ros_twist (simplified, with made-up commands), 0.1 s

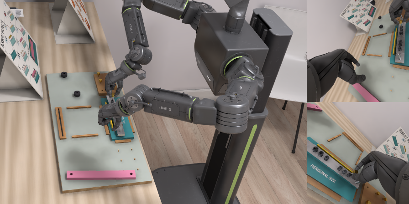R 464 -64 95, 0 0 -100, 100 -1 0, 3, tips 13 27 105, 13 49 105, 6 37 60, -8 34 53, -18 34 48. L 536 199 173, 1 0 -100, -76 64 -1, 18, tips 12 -18 104, 13 -60 106, 6 -37 62, -9 -34 55, -18 -33 50. Base. Camera 827 1305 1208, -29 -73 -62, -96 26 14

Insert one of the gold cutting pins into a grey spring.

right_twist: {linear: {x: -0.003, y: -0.006, z: -0.041}, angular: {x: 0.00, y: 0.00, z: 0.00}}
right_gripper: {position: 0.000}
right_thumb: {thumb_x: 0.000, thumb_y: 0.000, thumb_z: 0.000}
right_index: {index_x: 0.000, index_y: 0.000, index_z: 0.000}
right_middle: {middle_x: 0.000, middle_y: 0.000, middle_z: 0.000}
right_ring: {ring_x: 0.000, ring_y: 0.000, ring_z: 0.000}
right_little: {little_x: 0.000, little_y: 0.000, little_z: 0.000}
left_twist: {linear: {x: 0.000, y: 0.000, z: 0.000}, angular: {x: 0.00, y: 0.00, z: 0.00}}
left_gripper: {position: 0.018}
left_thumb: {thumb_x: 0.000, thumb_y: 0.000, thumb_z: 0.000}
left_index: {index_x: 0.000, index_y: 0.000, index_z: 0.000}
left_middle: {middle_x: 0.000, middle_y: 0.000, middle_z: 0.000}
left_ring: {ring_x: 0.000, ring_y: 0.000, ring_z: 0.000}
left_little: {little_x: 0.000, little_y: 0.000, little_z: 0.000}
cmd_vel: {linear: {x: 0.000, y: 0.000}, angular: {z: 0.00}}
